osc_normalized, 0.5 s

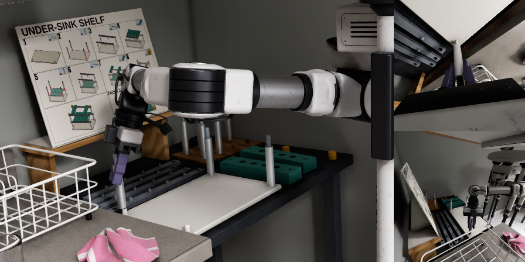R 727 229 966, 17 30 -94, -87 49 0, 18. Base. Camera -320 1098 1406, 65 -72 -25, -75 -65 -9

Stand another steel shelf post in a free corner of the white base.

[-0.008, -0.018, -0.072, 0.000, 0.000, 0.000, 1.00, 0.000, 0.000, 0.000]
